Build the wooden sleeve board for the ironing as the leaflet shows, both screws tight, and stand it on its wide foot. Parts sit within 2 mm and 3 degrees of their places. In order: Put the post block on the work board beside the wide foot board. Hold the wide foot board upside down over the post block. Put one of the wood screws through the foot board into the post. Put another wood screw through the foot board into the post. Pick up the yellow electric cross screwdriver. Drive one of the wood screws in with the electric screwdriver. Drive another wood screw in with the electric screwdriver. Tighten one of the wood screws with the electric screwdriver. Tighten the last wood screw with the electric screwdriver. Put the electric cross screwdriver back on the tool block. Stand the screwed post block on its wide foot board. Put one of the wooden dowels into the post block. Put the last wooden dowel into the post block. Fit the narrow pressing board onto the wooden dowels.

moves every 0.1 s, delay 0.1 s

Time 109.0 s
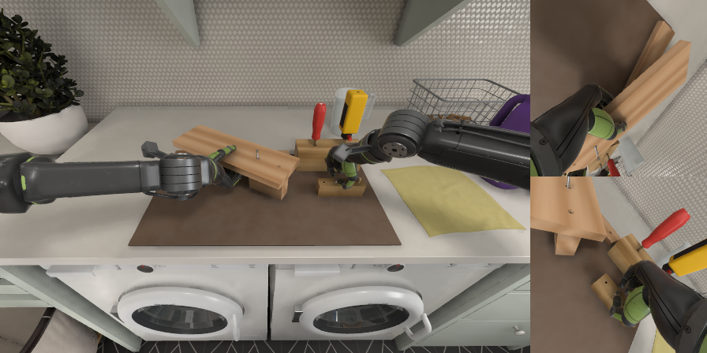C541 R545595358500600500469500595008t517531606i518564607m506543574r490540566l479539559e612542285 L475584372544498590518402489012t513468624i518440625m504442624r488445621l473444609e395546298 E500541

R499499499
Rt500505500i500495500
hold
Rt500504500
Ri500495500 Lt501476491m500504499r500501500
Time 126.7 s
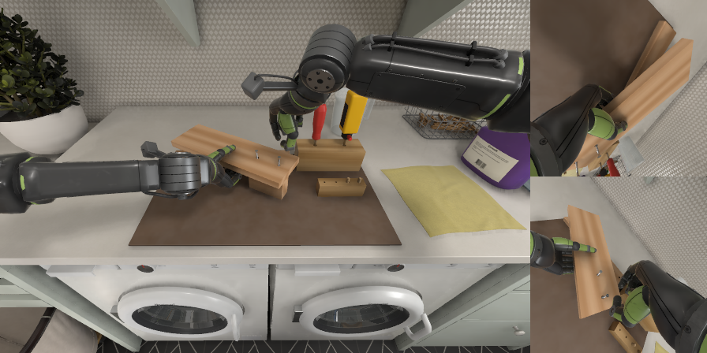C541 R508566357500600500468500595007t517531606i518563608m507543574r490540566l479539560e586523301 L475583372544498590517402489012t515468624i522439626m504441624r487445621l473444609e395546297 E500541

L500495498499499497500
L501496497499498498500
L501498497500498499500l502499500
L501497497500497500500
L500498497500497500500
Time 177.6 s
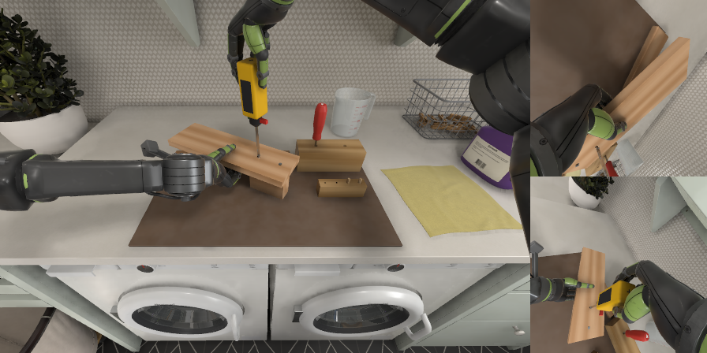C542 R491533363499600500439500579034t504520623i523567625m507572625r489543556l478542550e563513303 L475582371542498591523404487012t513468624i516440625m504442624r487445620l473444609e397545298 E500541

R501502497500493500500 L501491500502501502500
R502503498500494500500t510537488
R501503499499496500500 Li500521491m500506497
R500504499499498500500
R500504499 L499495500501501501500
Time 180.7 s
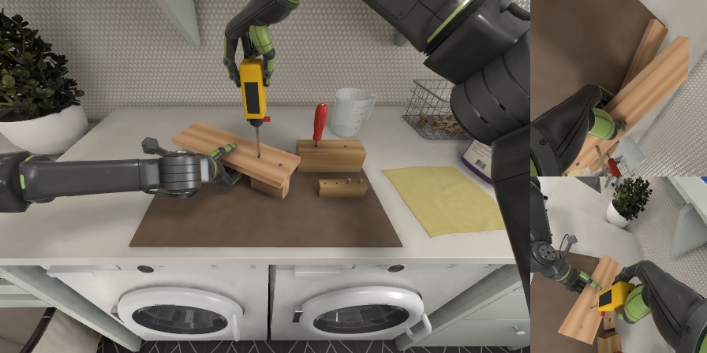C542 R491533362500600499416500554033t500520622i525565624m508572625r489544556l478542551e563517305 L476582373547497588520403486013t514468624i521439625m504441624r488445620l473444609e395546297 E500541

L501501499499501500500
L501500499499502501500
L501499499500502501500
hold
hold
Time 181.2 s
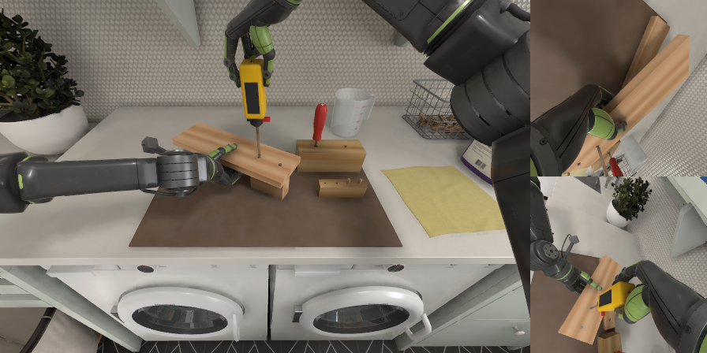C541 R492533362500600499416500554033t500520622i525565624m508572625r489544556l478542551e563518305 L476583373549498587519403487013t514468624i521439625m504442624r488445620l473444609e394546297 E500541

R502500498
hold
R501499499500500501500
R501499499500498500500
R501500498500496500500 L501497498
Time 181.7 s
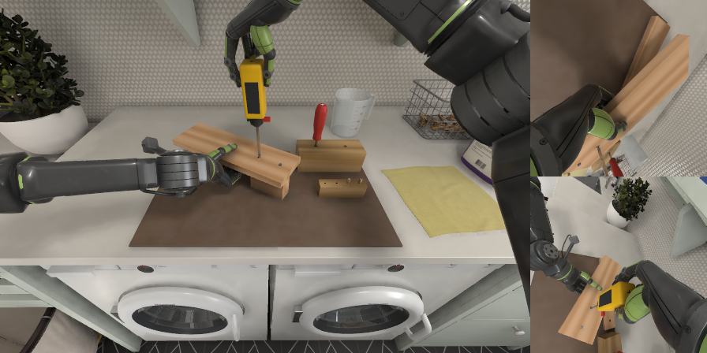C542 R492533362499600499415500553033t500520622i525565624m508572625r489544556l478542551e563518305 L476583373549498587519403487013t514468624i521439625m504442624r488445620l473444609e394546297 E500541

R501500497500495500500
R502499497500494500500 L501496498501501501500
R502499498500493500500 Lt504476492
R502500498500494501500 L501497499
R501500498500495501500 L501497499
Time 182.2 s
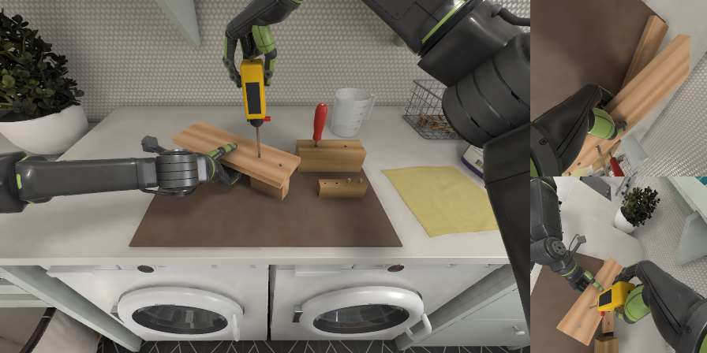C542 R492533361500600499410500543033t500520622i525565625m508572625r489544556l478542551e561519306 L476583373550498587520403486013t514468625i521439625m504442624r488445620l473444609e394546297 E500541

hold
hold
hold
hold
hold
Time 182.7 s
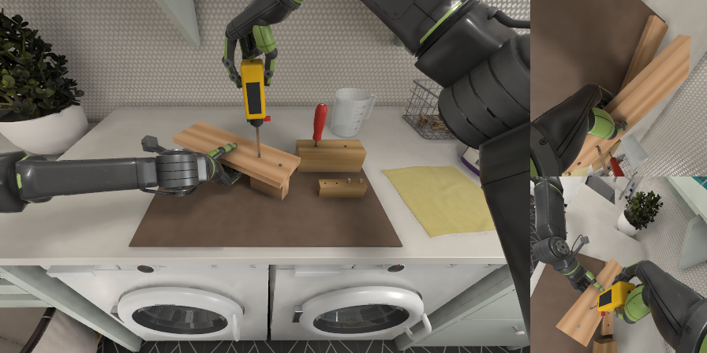C542 R492533361499600499408500540033t500520622i525565624m508572625r489544556l478542551e560519306 L476583373550498587520403486013t514468625i521439625m504442624r488445620l473444609e394546297 E500541

R501498498 L501498499e502497501
R501497498 L501499499
R501497497501500500500 L501500498500500499500
R501497497501499500500
R502497498500498500500 L500499498500501500500
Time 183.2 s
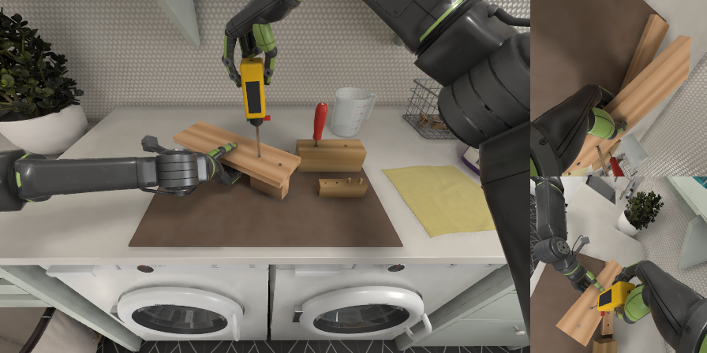C542 R492533361500600499408500539033t500520622i525565625m508572625r489543556l478542551e560519306 L476583373550497587519403486013t514468625i521439625m504442624r488445620l473444609e395545297 E500541

R502497498500498501500t513537489i497486495 L500498499
R501497497500498501500 L501497499
R501497497500498500500 L502497499501501501500
R501497498501497500500 L502496499
hold
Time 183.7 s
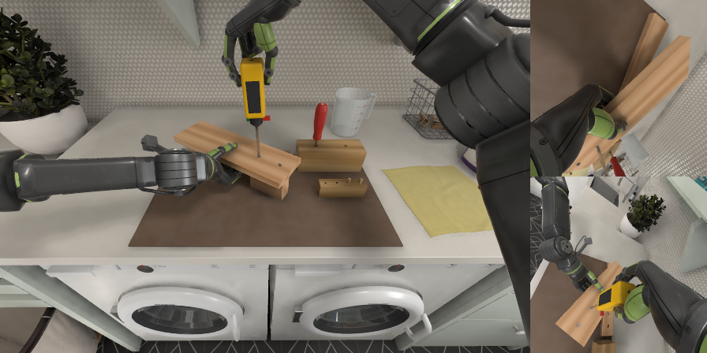C542 R492532361499600499407500536034t502520623i524566625m508572625r489543556l478542551e559519306 L476582373551497586519403485013t515468625i521439625m504442624r488445620l473444609e394545296 E500541

R501498497500499500500t510537488 L501496499501501501500
L501496499
hold
R502498498
hold
hold
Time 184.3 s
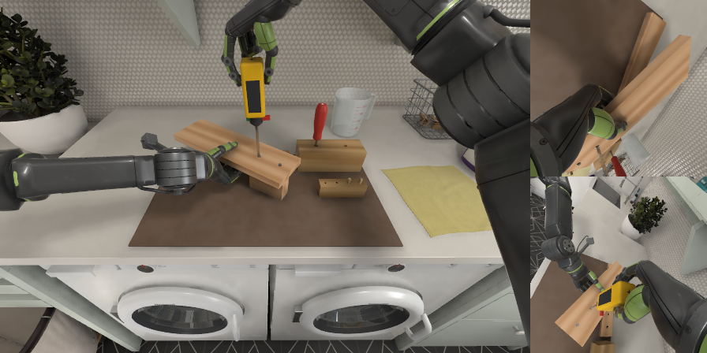C542 R492532361500600499406500534034t502520623i524566625m508572625r489543556l478542551e559519306 L476582373552497585520403485013t515468625i521439625m504442624r488445620l473444609e394544296 E500541

Rt509537489
hold
hold
L501497498
hold
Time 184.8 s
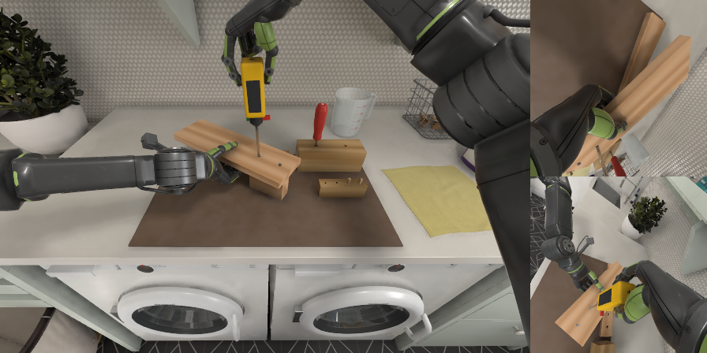C542 R492532361499600499406500534034t501520623i524566625m508572625r489543556l478542551e559519306 L476582373552497585520403485013t515468625i521439625m504442624r488445620l473444609e394544296 E500541

hold
hold
R501499498
R501499498500501500500 L501497498
R501501498500502500500
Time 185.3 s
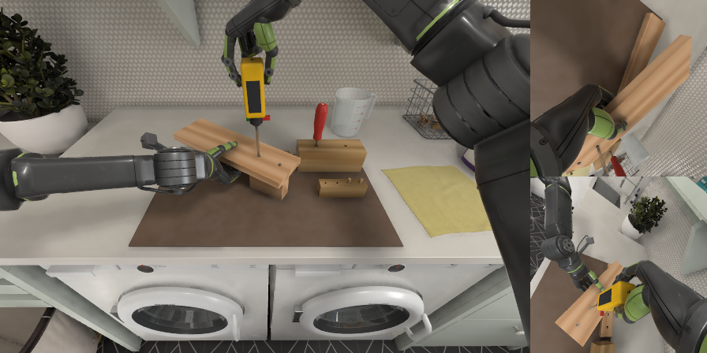C542 R492532361499600499406500534034t501520623i524566625m508572625r489543556l478542551e559519306 L476582373552497585520403485013t515468625i521440625m504442624r488445620l473444609e394544296 E500541

R501502498501503500500t508536489 L502497498501500501500
R502505499501504500500e506501500 L502497498
R502508500500505500500e507502500 L503497498
R502511502499506500500e506505500
R502513502499507500500
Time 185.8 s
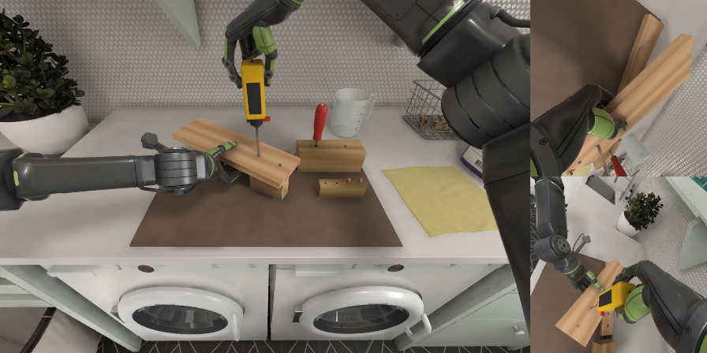C541 R492533362499600500409499540033t498520622i524564624m508571625r489544556l478542551e561519306 L476581374552497586521404484012t515468625i521440625m504442624r488445620l473444609e395544297 E500541

R502514502499507500500t519539488i498488496
R502515503499506500500
R502515504499506500500
R502516503499506500500
R502516502499506500500
